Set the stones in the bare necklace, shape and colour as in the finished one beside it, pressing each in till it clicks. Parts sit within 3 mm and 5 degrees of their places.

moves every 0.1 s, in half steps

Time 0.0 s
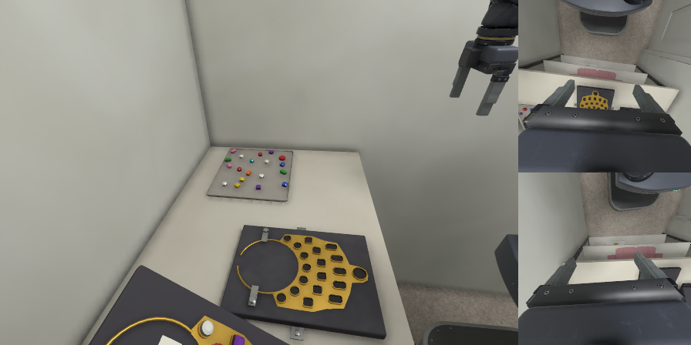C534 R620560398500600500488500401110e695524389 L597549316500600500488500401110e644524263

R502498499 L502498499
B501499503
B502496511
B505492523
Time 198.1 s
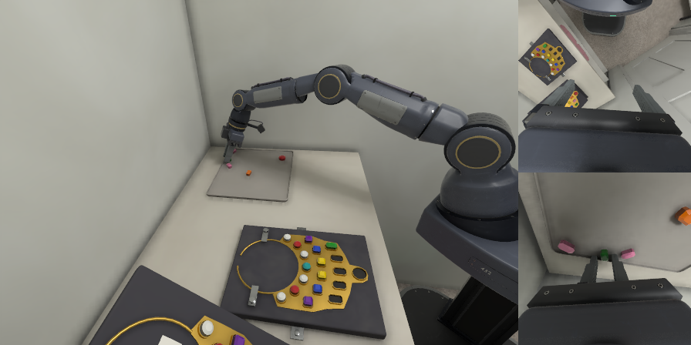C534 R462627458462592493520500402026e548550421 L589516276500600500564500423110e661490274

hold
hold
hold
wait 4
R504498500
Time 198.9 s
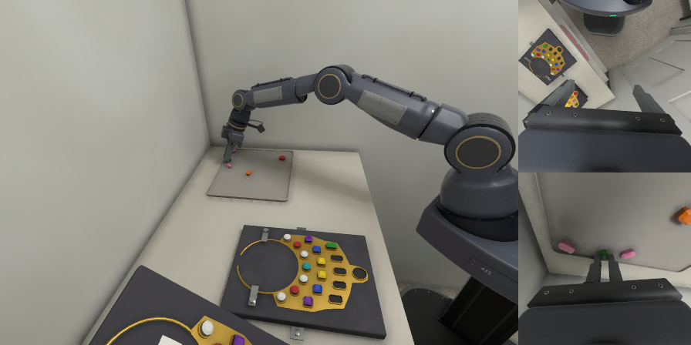C534 R462627458462592493520500402013e548550421 L589516277500600500564500423110e661490274

hold
hold
hold
R503486499
R504472495
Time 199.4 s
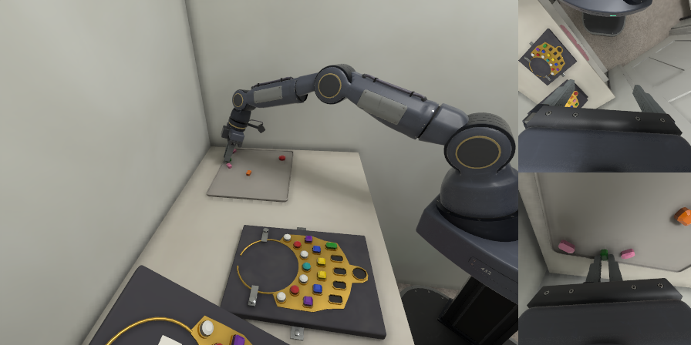C534 R462626458462592493520500402013e548550421 L589516277500600500564500423110e661490274

R514460478
R526458454500502500500
R536462430500504500500
R543470414498506499500
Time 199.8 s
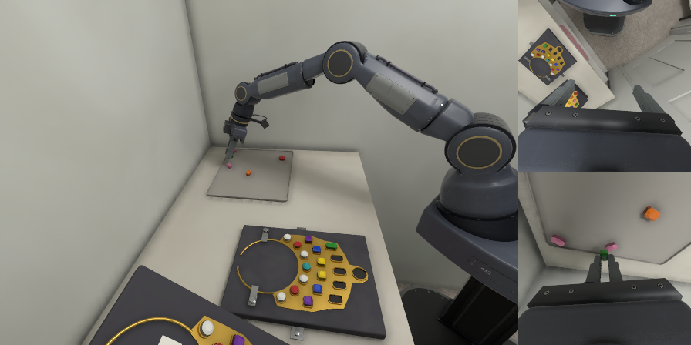C534 R467618449462592494518501402013e553534417 L589516276500600500564500423110e661490274

R546478404498506499500
R549482403500506500500
R549486403500508500500
R548488405498508499500
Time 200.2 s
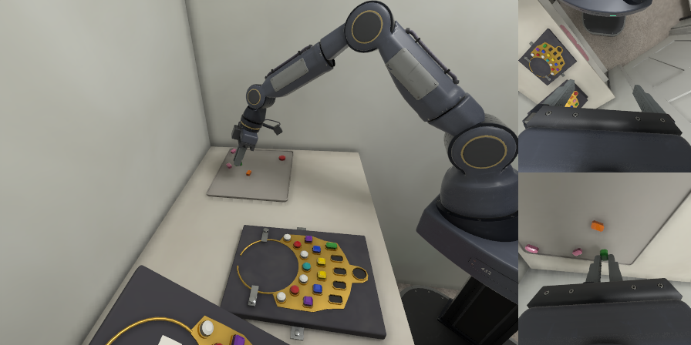C534 R476614428461592496513501401013e560516408 L589516276500600500564500423110e660490274

R549490403498508499500
R548490405499508497500
R550490402501506498500
R548492405500506500500
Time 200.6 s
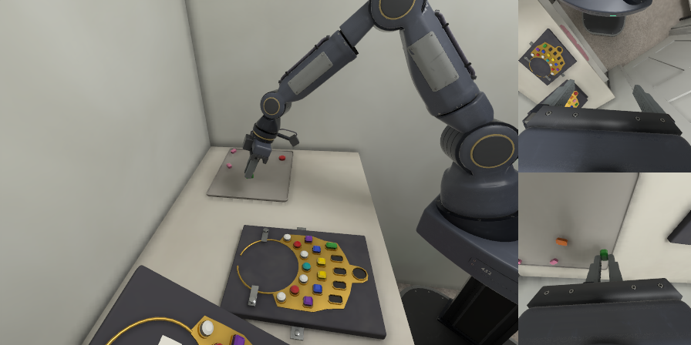C534 R486612407461592498507500400013e567506398 L589516276500600500564500423110e660490274

R548494405500508500500
R546494404500508500500
R547494403500508500500
R546496404498508499500
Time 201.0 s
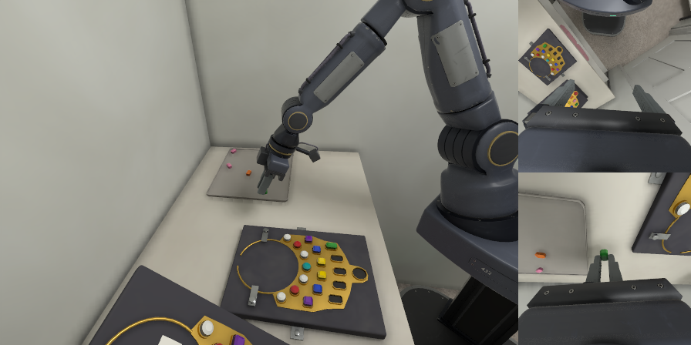C534 R496611387461592500501500400013e572499387 L589516276500600500564500423110e660490274

R546498404498508499500
R548498401500506500500
R548498401500506500500
R548498401500508500500
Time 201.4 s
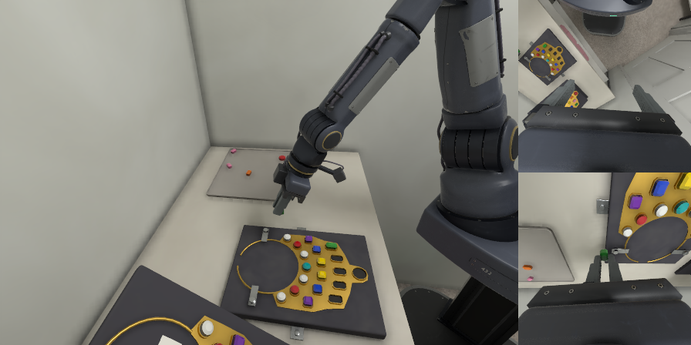C534 R506612366461592502496500400013e576495374 L589516276500600500564500423110e660490274

R548498401500508500500
R548500401500508500500
R547502403500508500500
R548504401500508500500
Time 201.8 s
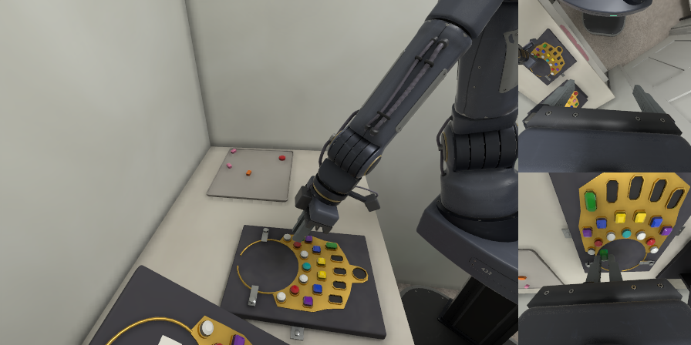C534 R516612345461592504490501401013e582494356 L589516276500600500564500423110e660490274

R547506403498506499500
R546508404498506499500
R541510417500506500500
R535512432499506502500
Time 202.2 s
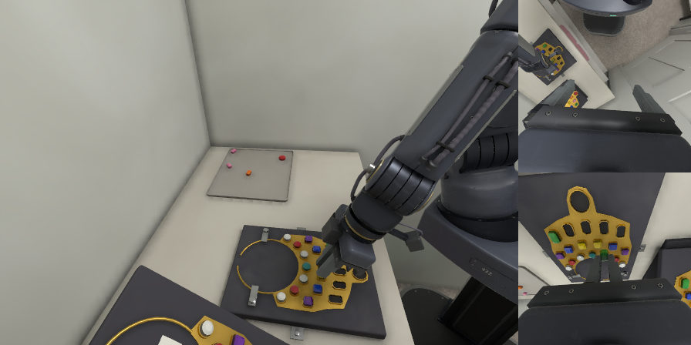C534 R525614325462592506485500401013e590496340 L590516276500600500564500423110e660490274

R526512452
R515510469
R508506486
hold
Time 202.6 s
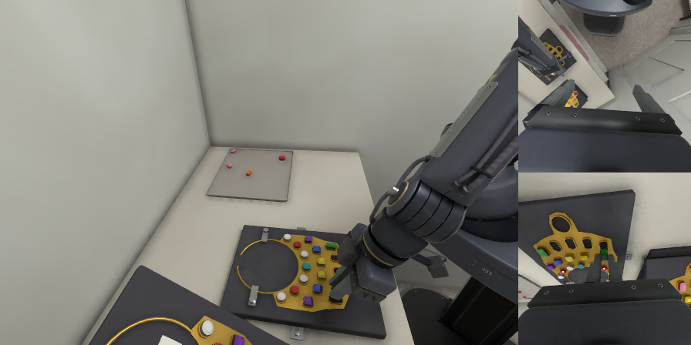C534 R529616317461592507483500401013e593498333 L590516276500600500564500423110e660490274

hold
hold
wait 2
R499500502
hold
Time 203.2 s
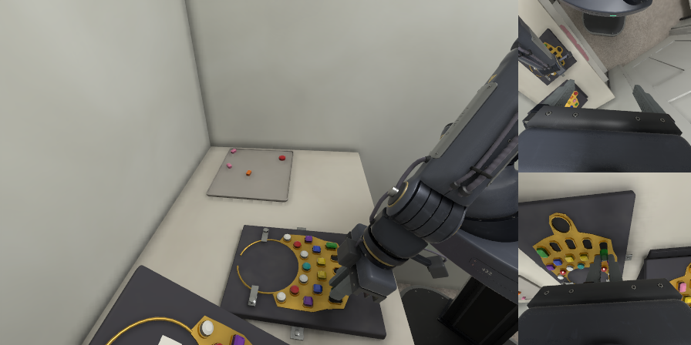C534 R529617318461592506483500401013e593498333 L590516276500600500564500423110e661490274

hold
hold
R501508503
R501520503
R501522503
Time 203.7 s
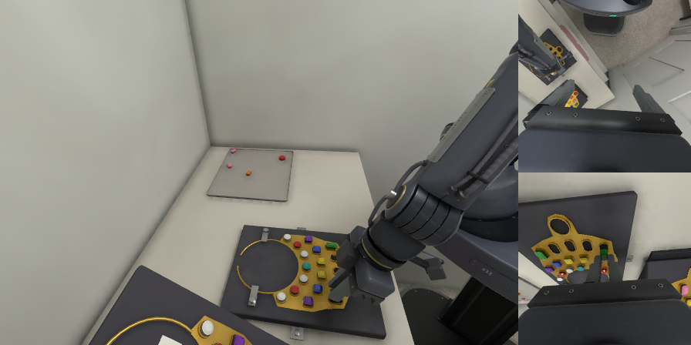C534 R529619318461592506483500401013e592500331 L590516276500600500564500423110e661490274

R502516501
R502510501
R502506501500500500510
hold
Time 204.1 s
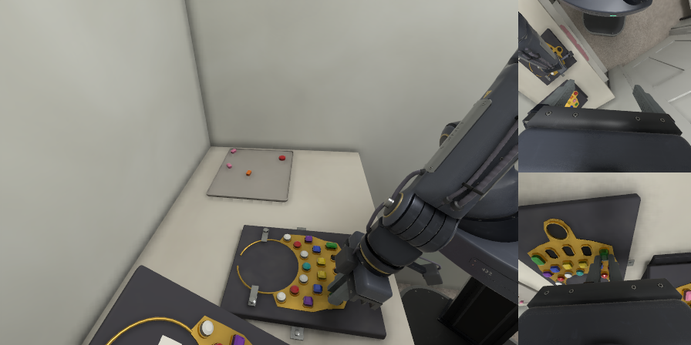C534 R529622318461592506483500401013e591501329 L590516276500600500564500423110e661490274

R502500501
hold
hold
hold
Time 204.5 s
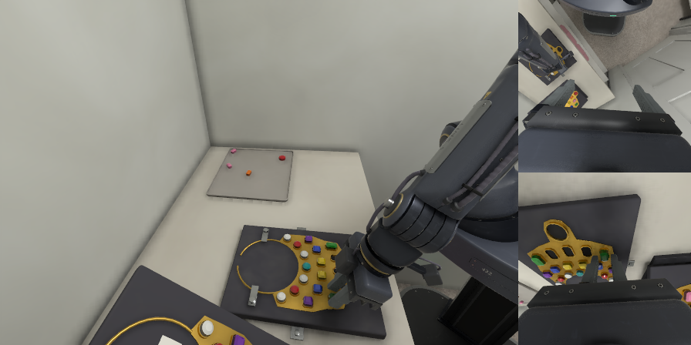C534 R529622318461592507483500401023e591502329 L590516276500600500564500423110e661490274

hold
hold
R502488501
R502478501499500497500
R504486502497500486500
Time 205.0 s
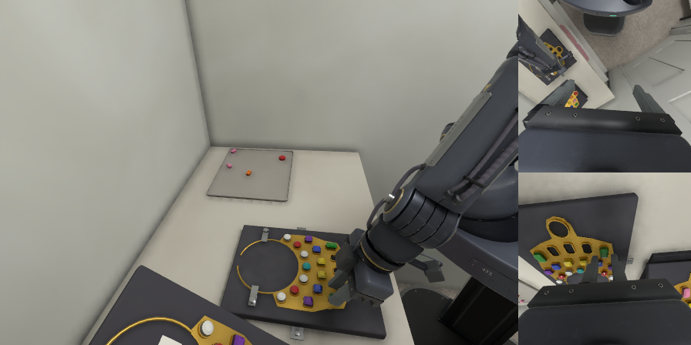C534 R529619318463593506483500401023e591500331 L590516276500600500564500423110e661490274

R506498502496500472500
R504502502495500465500
R504502500494500463500
R506502500493500465500
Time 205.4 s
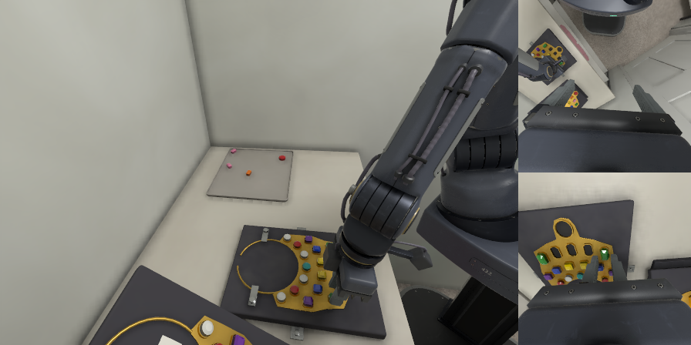C534 R530620318488599503483501401023e577500344 L589516276500600500564500423110e661490274

R507500499494500467500
R505498498496500479500
hold
hold
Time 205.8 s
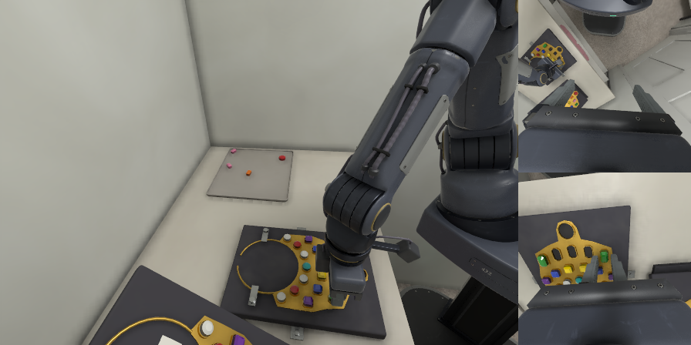C534 R530620317500600500483500401023e570502349 L589516276500600500564500423110e661490274

R503500503500500500477
hold
R502498501
hold
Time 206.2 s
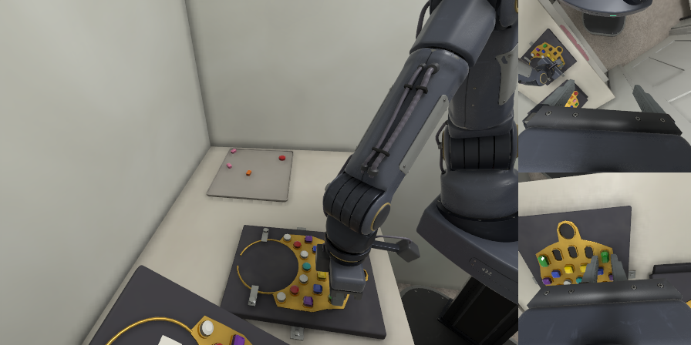C534 R530620318500600500484500401019e570502349 L589516276500600500564500423110e661490274

hold
hold
R502500501
R502502501
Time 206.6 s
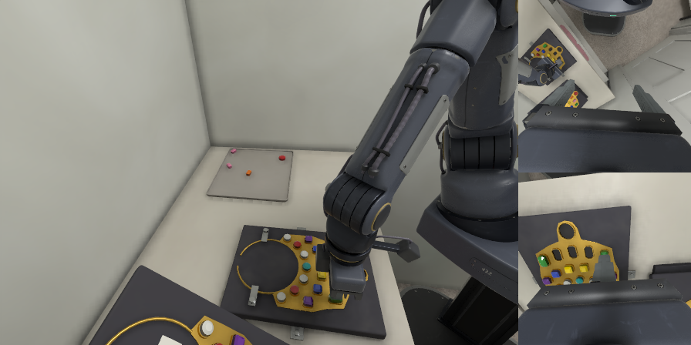C534 R530620318500600500484500401000e570502349 L589516276500600500564500423110e661490274

R502506501
R502506501
R502504501
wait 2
R502512501
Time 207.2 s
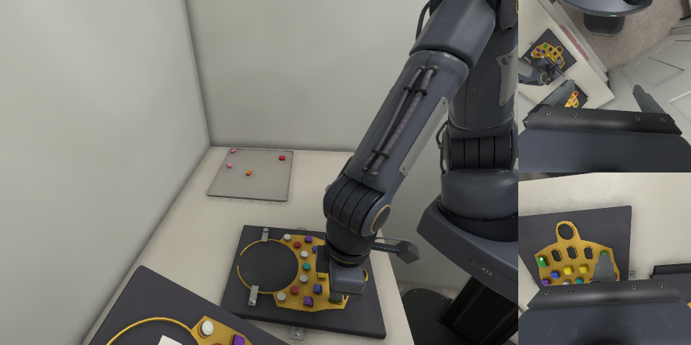C534 R530621318500600500483500401000e570502349 L590516276500600500564500423110e661490274

R502520501
R502524501
R502530501500500500500
hold
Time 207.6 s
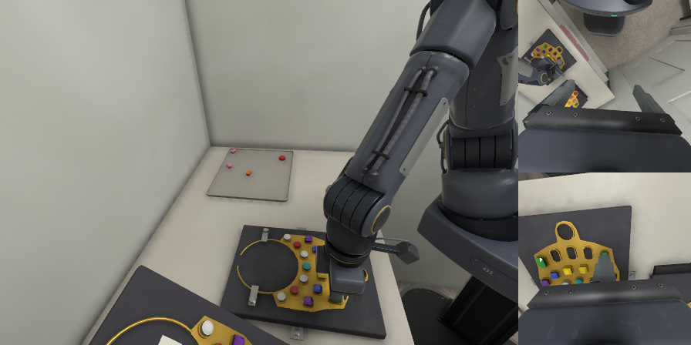C534 R530621317500600500483500401000e569502348 L590516277500600500563500423110e660490274

R501528503
R501516503
R501504503
R502502501
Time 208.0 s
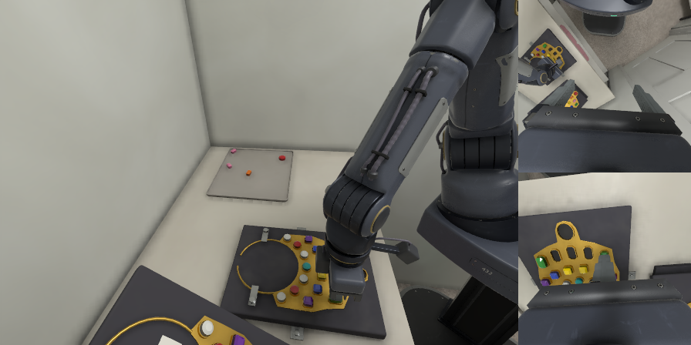C534 R530621318500600500483500401000e570502349 L590516276500600500564500423110e660491274

hold
R502500501
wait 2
R502498501
R502494501500500500523
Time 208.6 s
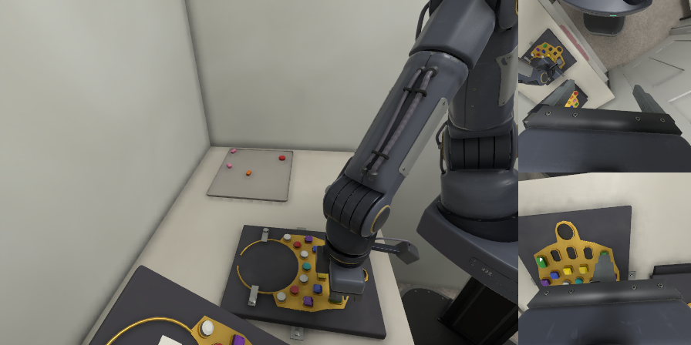C534 R530621318500600500483500401000e570502349 L589516276500600500564500423110e660490274

hold
R502496501
hold
hold
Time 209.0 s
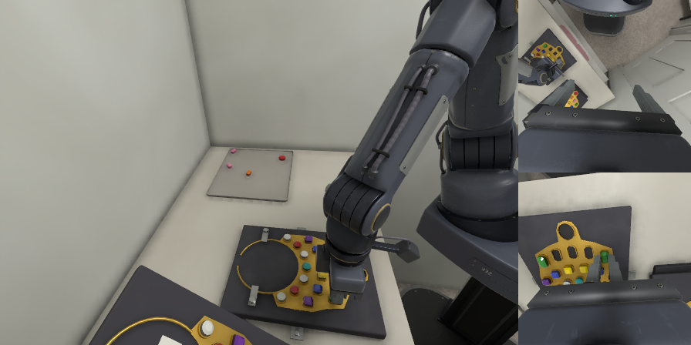C534 R530621318500600500483500401020e570502349 L589516276500600500564500423110e660490274

hold
hold
R502504501
R502508501
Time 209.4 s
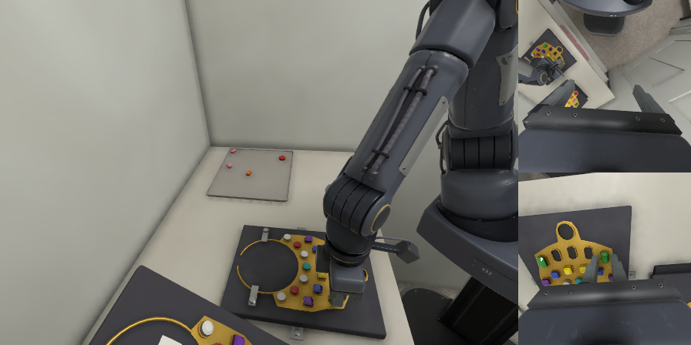C534 R530621318500600500483500401023e570502349 L589516276500600500564500423110e661490274

R502510501
R502506501
R502502501
R502500501
R502500501500500500477
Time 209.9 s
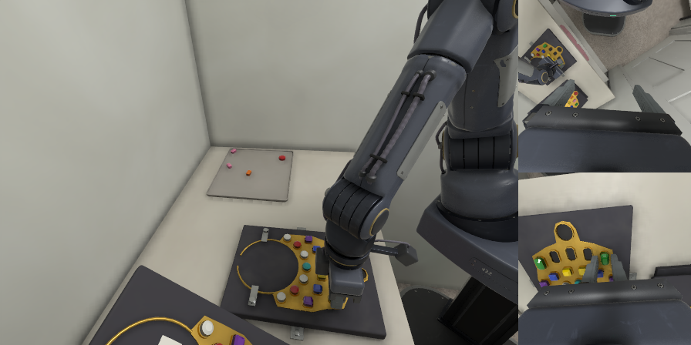C534 R530623318500600500483500401023e569503348 L589516276500600500564500423110e661490274

hold
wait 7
R502496501
hold
R502494501
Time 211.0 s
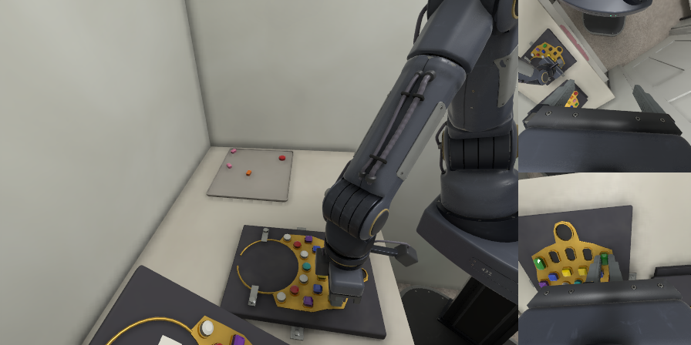C534 R530623317500600500483500401013e569503348 L589516276500600500564500423110e661490274

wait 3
R502498501
R502500501499500502510
hold
R502500501500500500500
hold
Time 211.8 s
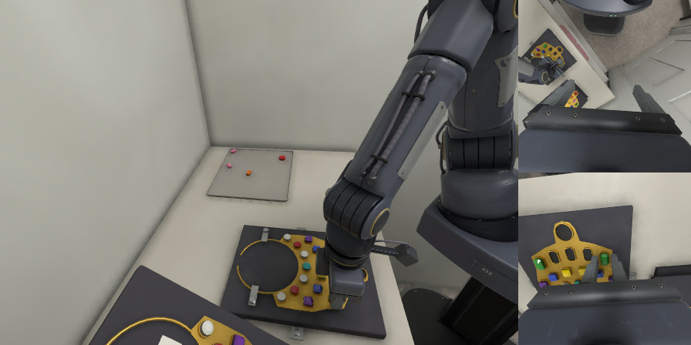C534 R530623318500600500483500401023e569503348 L590516276500600500564500423110e661490274

hold
hold
hold
R502486501
R500474506
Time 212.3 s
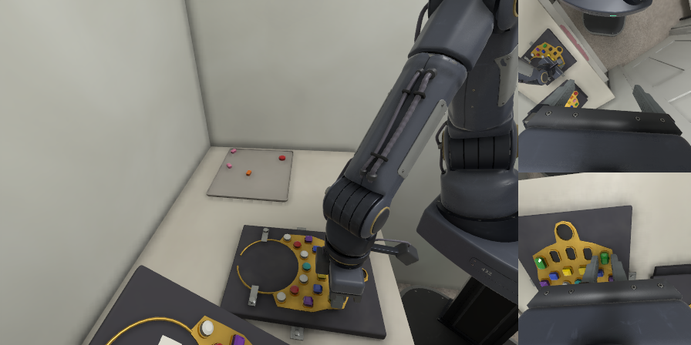C534 R530621318500600500483500401023e569502348 L589516276500600500564500423110e661490274

R489468526500502500500
R477470549499504502500
R465476572500510504500
R459482589502516505503
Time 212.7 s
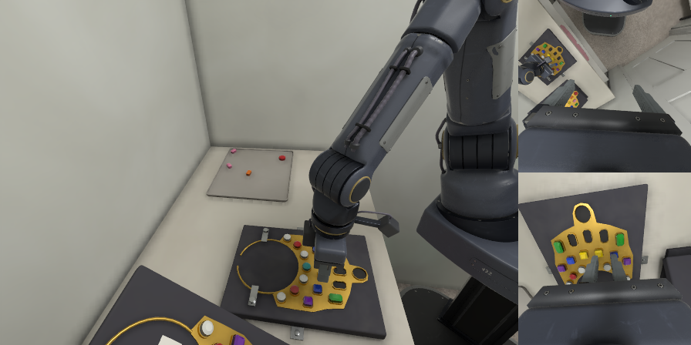C534 R524616330498600500478500402023e571499356 L589516276500600500564500423110e661490274

R454488596502520505500
R454492596501520507500
R453492597503520508500
R454494596504520506500
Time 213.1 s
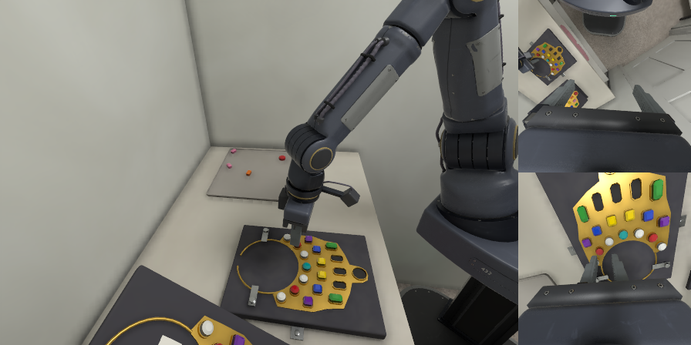C534 R514614350494600502464500407026e570499364 L589516276500600500564500423110e661490274

R454496594504520506500
R453498597504520506500
R454496594503520508500
R455498598503520508500
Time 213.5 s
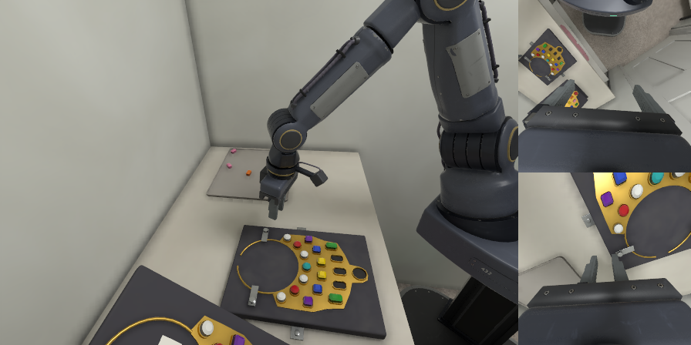C534 R503614371490599506450500413026e566501370 L589516276500600500564500423110e661490274

R455498598504520506500
R454500596504520506500
R453500597504520506500
R455500598504520506500
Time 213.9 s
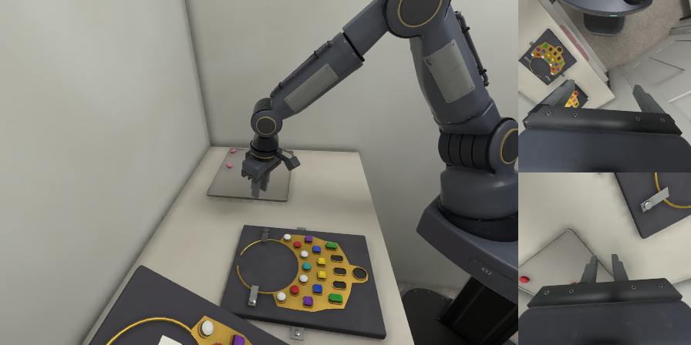C534 R493614392487599510438500422026e560505374 L589516276500600500564500423110e661490274

R455500598504520506500
R455502596506520507500
R456504594507518505500
R454504596507520505500
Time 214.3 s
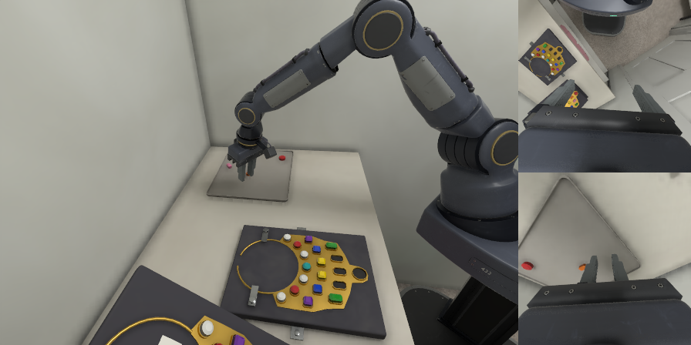C534 R482615414486598516427500432026e553513379 L589516276500600500564500423110e661490274

R455504596504520506500
R455504596506520507500
R455506596507520505500
R456510594507520505500
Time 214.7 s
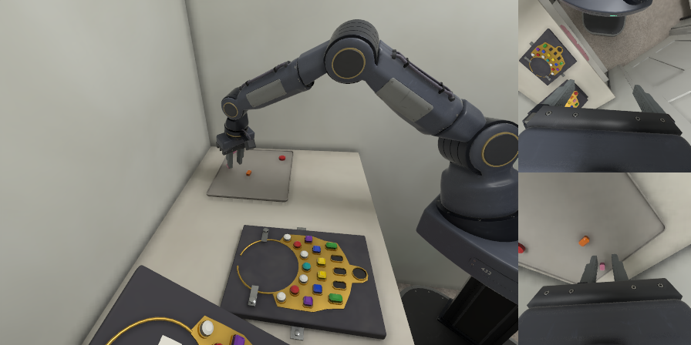C534 R472617435485596522417500444026e544525386 L589516276500600500564500423110e661490274

R463512582505516504500
R470510568505512504500
R478508547503508503500
R487508531
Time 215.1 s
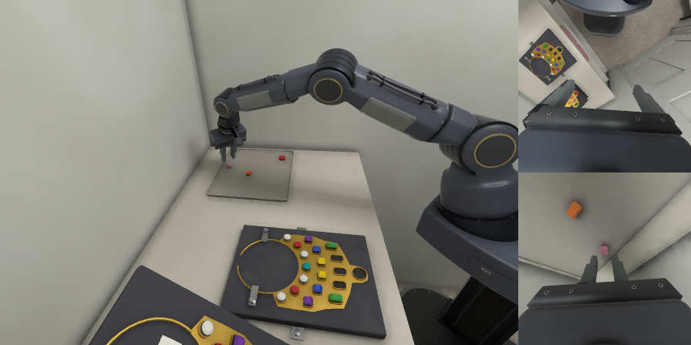C534 R466620448486596525413500451026e539539393 L589516277500600500564500423110e661490274

R496504516
hold
hold
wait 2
R503496499
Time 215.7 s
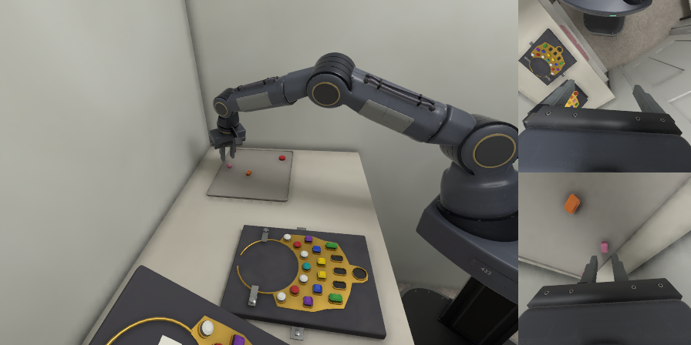C534 R465620449485596525413500451026e538541395 L589516276500600500564500423110e661490274

R503496497
hold
hold
hold
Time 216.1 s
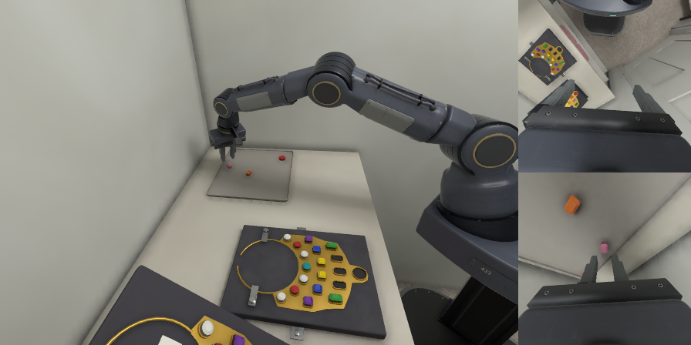C534 R465620449485596525413500451026e538540395 L589516277500600500564500423110e661490274

R502510501500498500500
R502524501
R503526499500498500500
R503520499
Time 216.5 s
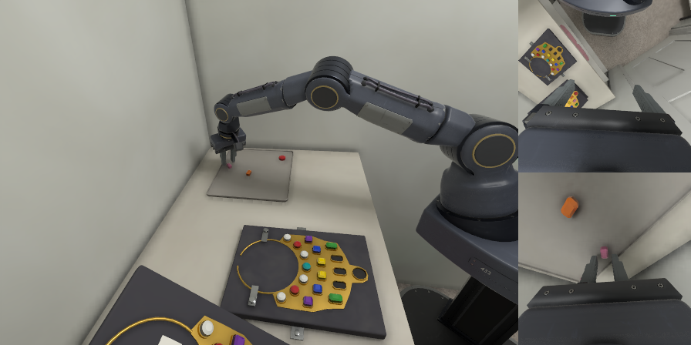C534 R465625449485596525414500450026e537543395 L589516277500600500564500423110e661490274

R503512499
R503506499
R503502499
hold
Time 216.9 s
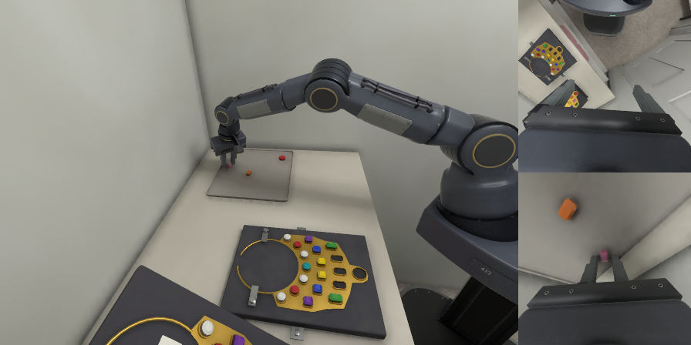C534 R465627449485596525414500450026e537544395 L589516277500600500564500423110e661490274

R502498501500500500474
hold
hold
R504496500
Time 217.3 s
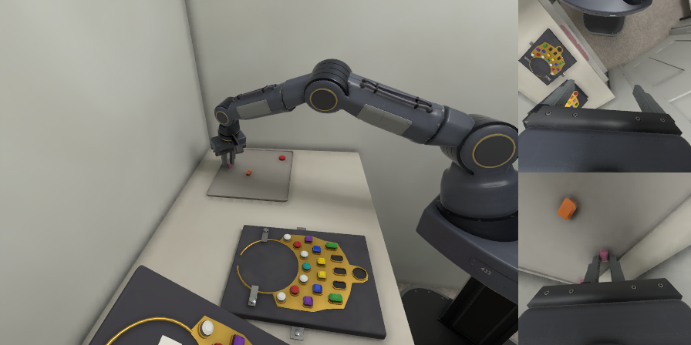C534 R465627449485596525414500450013e537544395 L589516277500600500564500423110e661490274

hold
R503496499
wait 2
R503486499
R506472496
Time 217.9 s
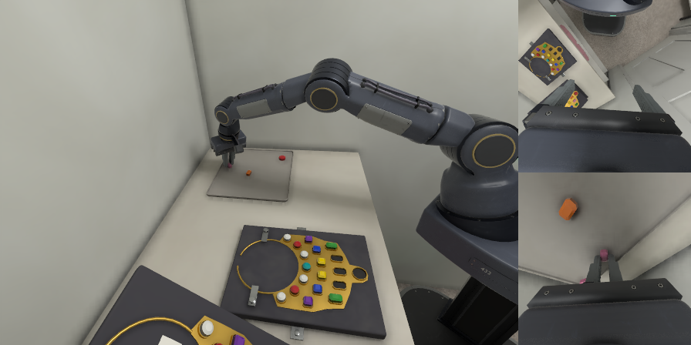C534 R465626449485596525414500450013e537543395 L589516277500600500564500423110e661490274

R517460479500496500500
R531454457500494500500
R546458432500488500500
R557468415500480500500
